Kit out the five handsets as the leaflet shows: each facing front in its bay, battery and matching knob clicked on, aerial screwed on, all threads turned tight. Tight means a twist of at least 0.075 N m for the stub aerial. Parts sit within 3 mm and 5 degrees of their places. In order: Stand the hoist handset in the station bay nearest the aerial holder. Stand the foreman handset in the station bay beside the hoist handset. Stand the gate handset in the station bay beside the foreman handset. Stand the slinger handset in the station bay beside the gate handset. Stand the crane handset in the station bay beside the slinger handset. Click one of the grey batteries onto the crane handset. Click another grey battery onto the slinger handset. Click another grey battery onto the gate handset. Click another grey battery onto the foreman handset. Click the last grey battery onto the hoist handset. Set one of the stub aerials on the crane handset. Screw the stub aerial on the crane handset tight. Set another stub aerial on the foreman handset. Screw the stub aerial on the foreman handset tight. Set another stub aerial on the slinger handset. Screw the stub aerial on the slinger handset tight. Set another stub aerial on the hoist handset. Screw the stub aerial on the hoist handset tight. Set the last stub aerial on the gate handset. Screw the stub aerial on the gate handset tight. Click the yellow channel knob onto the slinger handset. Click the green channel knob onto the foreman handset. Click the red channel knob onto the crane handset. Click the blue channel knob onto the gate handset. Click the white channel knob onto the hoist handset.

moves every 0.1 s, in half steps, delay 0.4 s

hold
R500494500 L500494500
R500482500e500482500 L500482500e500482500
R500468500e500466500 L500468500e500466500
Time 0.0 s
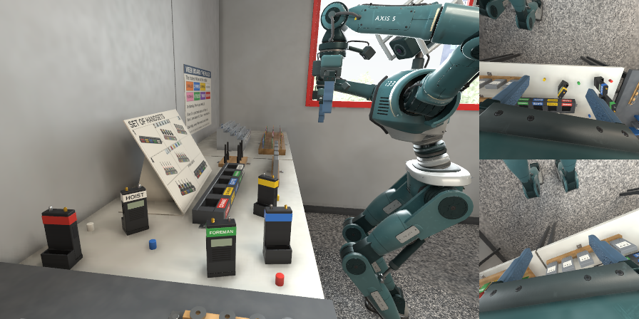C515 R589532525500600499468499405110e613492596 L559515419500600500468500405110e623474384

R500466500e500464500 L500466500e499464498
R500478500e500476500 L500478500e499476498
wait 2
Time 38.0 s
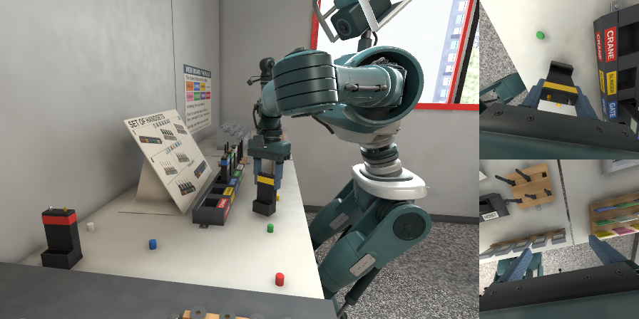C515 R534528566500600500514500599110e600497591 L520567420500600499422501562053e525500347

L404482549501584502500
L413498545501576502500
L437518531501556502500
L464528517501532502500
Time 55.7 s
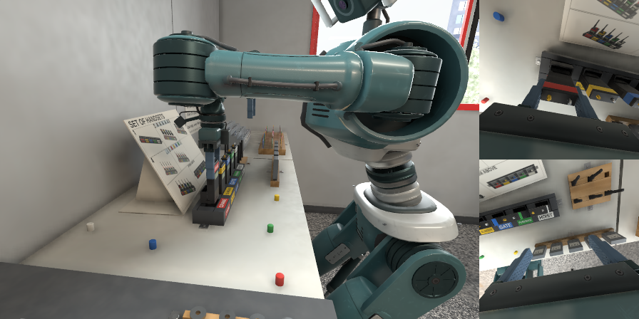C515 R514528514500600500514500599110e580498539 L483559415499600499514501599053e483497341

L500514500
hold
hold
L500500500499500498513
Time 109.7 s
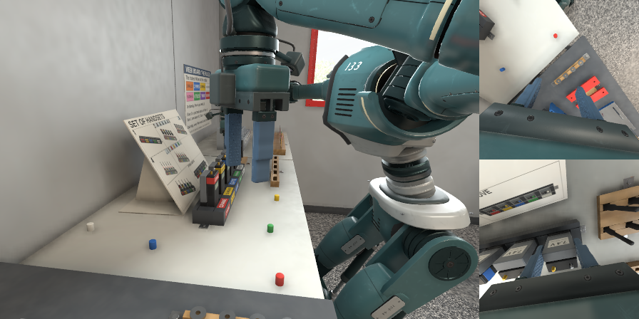C515 R491563505500600499514501599055e556505542 L504529329500600500544500410066e560497286

hold
hold
R499498498
R501498497
hold
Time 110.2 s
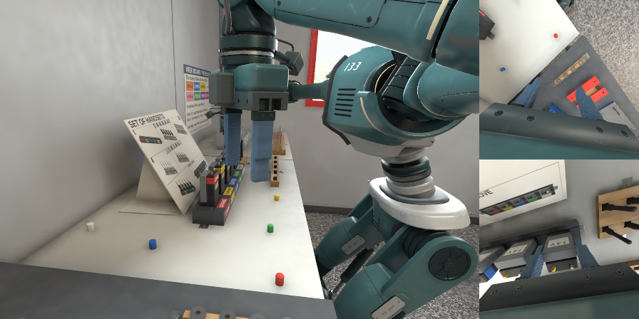C515 R491562505499600499514501599055e556504543 L504529330500600500544500410066e560497286

R500498500
hold
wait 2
R500502500
R500508500500500500512
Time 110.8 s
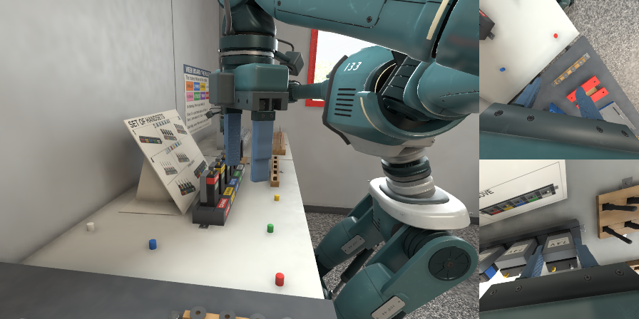C515 R491562505499600499514501599055e556504543 L504529330500600500544500410066e560497286

hold
hold
hold
R502498499
R500478500
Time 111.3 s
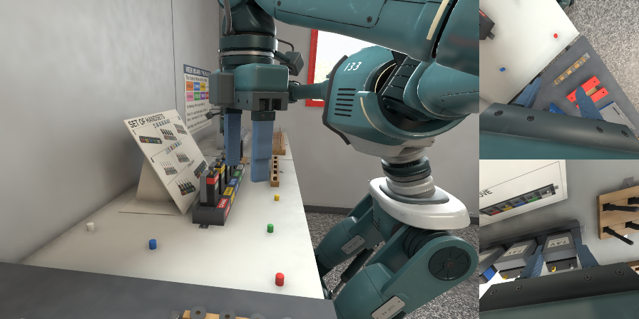C515 R491563505499600499514501599061e556505543 L504529329500600500544500410066e560497286

R501452502
R503430512e507470506
R507422525e514464507
R513438542e526478514
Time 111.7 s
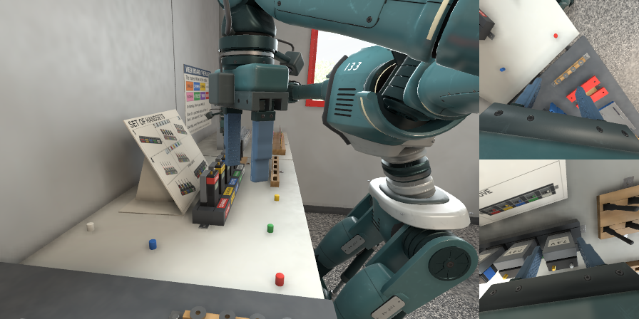C515 R491563505500600499514501599067e556505543 L504529329500600500544500410066e560497286

R518466558500500500460e534494517
R524502575500500500460e547502520
R528530588500498500460e552510522
R527546587500498500468e551514518
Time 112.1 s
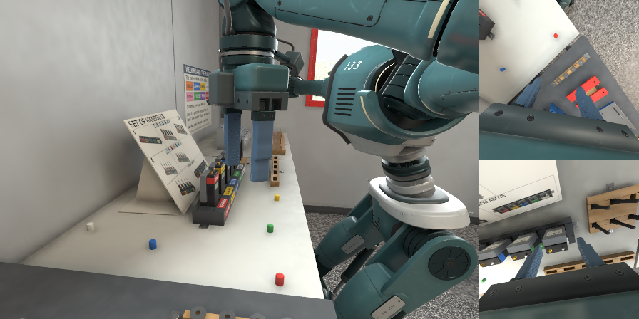C515 R492548509499600500514501599067e558499544 L504529329500600500544500410066e560497286

R524556575e542512514
R518552553
R512536534
R505520515
